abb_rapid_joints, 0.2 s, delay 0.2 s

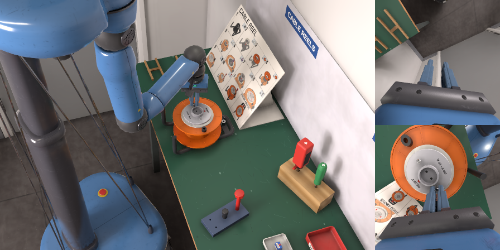R joints -14 -2 103 0 -101 -36, 413 -132 139, 0 0 -100, -77 64 0, 8. L joints 33 -5 118 0 -104 -1, 371 402 207, 13 8 -99, -53 85 0, 24. Torso joints 836. Base. Camera -368 -1112 1496, 39 51 -77, 80 -61 0
T_ROB_R: MoveAbsJ [-14.3,-2.0,103.3,-0.3,-101.3,-36.1], vmax, fine, tool0;
T_ROB_R: g_MoveTo 7.8;
T_ROB_L: MoveAbsJ [32.6,-5.1,118.4,0.0,-104.5,-0.5], vmax, fine, tool0;
T_ROB_L: g_MoveTo 23.9;
Set_torso [836.5];
Set_base [0.0,0.0,0.0];

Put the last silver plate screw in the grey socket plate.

T_ROB_R: MoveAbsJ [-13.7,-1.7,102.7,-0.2,-101.2,-36.6], vmax, fine, tool0;
T_ROB_R: g_MoveTo 0.0;
T_ROB_L: MoveAbsJ [32.5,-5.0,118.3,0.0,-104.5,-0.5], vmax, fine, tool0;
Set_base [-0.1,-0.1,0.0];
